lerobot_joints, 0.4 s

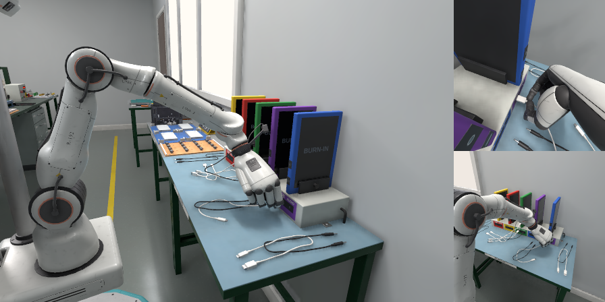R joints 5 13 107 -61 60 111, 648 -173 34, 38 3 -93, -14 -99 -9, 0, tips 21 55 155, 26 74 158, 9 64 89, -14 61 79, -31 60 72. Torso joints 272. Base. Camera 150 -748 452, 47 83 -30, 88 -48 2
{"j1.pos": 5.3, "j2.pos": 12.9, "j3.pos": 106.8, "j4.pos": -60.8, "j5.pos": 59.9, "j6.pos": 110.9, "grip.pos": 0, "thumb_x.pos": 21.2, "thumb_y.pos": 55.4, "thumb_z.pos": 155.1, "index_x.pos": 26.4, "index_y.pos": 73.6, "index_z.pos": 158.0, "middle_x.pos": 8.9, "middle_y.pos": 64.3, "middle_z.pos": 88.7, "ring_x.pos": -14.4, "ring_y.pos": 61.1, "ring_z.pos": 78.9, "little_x.pos": -31.3, "little_y.pos": 60.0, "little_z.pos": 71.6, "t1.pos": 272.0, "forward.pos": 0.0, "left.pos": 0.0, "turn_left.pos": 0.0}

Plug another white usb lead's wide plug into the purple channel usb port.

{"j1.pos": 5.2, "j2.pos": 12.4, "j3.pos": 107.2, "j4.pos": -61.0, "j5.pos": 59.4, "j6.pos": 111.2, "grip.pos": 0, "thumb_x.pos": 25.3, "thumb_y.pos": 54.4, "thumb_z.pos": 153.1, "index_x.pos": 26.4, "index_y.pos": 78.6, "index_z.pos": 155.0, "middle_x.pos": 8.9, "middle_y.pos": 63.9, "middle_z.pos": 98.1, "ring_x.pos": -14.3, "ring_y.pos": 58.1, "ring_z.pos": 90.2, "little_x.pos": -30.2, "little_y.pos": 56.7, "little_z.pos": 80.8, "t1.pos": 272.0, "forward.pos": 0.2, "left.pos": 0.0, "turn_left.pos": 0.0}
